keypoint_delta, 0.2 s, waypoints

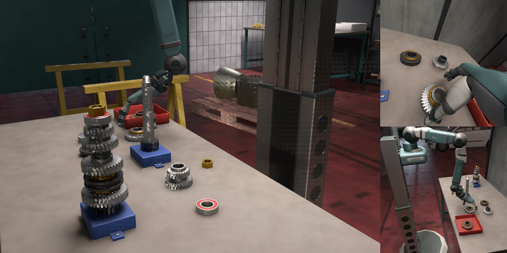R -181 373 1163, -7 96 -28, -97 0 25, 96, tips 15 -12 123, 21 105 124, 4 106 125. Base. Camera 1201, 0 31 95, 100 2 0

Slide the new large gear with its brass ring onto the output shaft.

R511500514474490460484489491t500500500i500501500m500500500 B500500500
